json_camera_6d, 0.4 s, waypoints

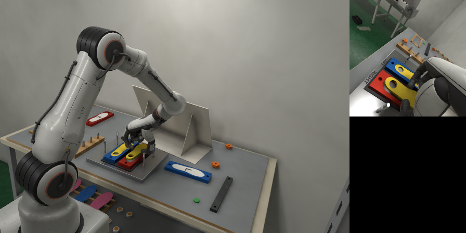R -163 154 1172, -11 91 40, -91 -26 33, 19, tips 24 38 155, 24 93 157, 9 64 89, -14 60 79, -31 60 72. Base. Camera 683, 11 -91 -39
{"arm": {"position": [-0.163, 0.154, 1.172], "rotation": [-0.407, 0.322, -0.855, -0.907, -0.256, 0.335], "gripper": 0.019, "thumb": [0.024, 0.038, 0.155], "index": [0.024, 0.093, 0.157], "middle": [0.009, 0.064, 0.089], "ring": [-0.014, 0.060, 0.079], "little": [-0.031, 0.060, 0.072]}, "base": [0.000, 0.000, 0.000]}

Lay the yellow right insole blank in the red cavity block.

{"arm": {"position": [-0.163, 0.161, 1.174], "rotation": [-0.414, 0.315, -0.854, -0.904, -0.254, 0.344], "gripper": 0.003, "thumb": [0.025, 0.047, 0.152], "index": [0.026, 0.084, 0.153], "middle": [0.009, 0.064, 0.089], "ring": [-0.014, 0.060, 0.080], "little": [-0.030, 0.059, 0.072]}, "base": [0.000, 0.000, 0.000]}
